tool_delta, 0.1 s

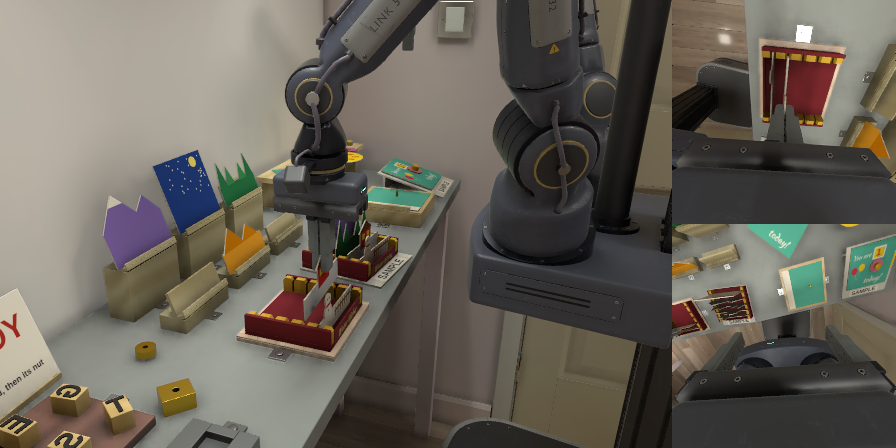R 109 53 1077, 0 100 0, 49 0 87, 110. L -16 306 680, 2 100 6, -94 0 35, 1. Camera 1203, 0 35 94, 100 -1 0

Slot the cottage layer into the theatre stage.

R500500500500500500500 L501500505500500500499
